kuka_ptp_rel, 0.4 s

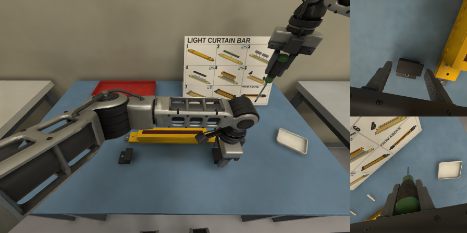R joints 104 50 -98 70 -82 96 -132, 526 -361 227, 0 0 -100, -48 -88 0, 29. L joints 70 -15 -92 77 71 -88 0, 321 -163 35, 0 -1 -100, 100 -5 0, 64. Torso joints 460. Base. Head -2 49. Camera 118 -3 471, 66 -3 -75, -4 -100 0

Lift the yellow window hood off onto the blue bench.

R: GRIP(19.2)
L: PTP_REL {A1 3.43, A2 3.54, A3 4.06, A4 4.90, A5 2.72, A6 -4.04, A7 0.14}
